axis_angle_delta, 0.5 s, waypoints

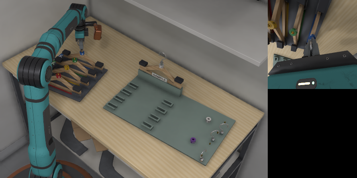R 692 182 151, 0 0 -100, 85 53 0, 3. Camera -613 -798 1376, 65 32 -69, 46 -89 3

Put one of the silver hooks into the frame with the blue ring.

position: 0.0 0.0 -0.1; rotation: 0.00 0.00 -1.00 67.5; gripper: 0.0
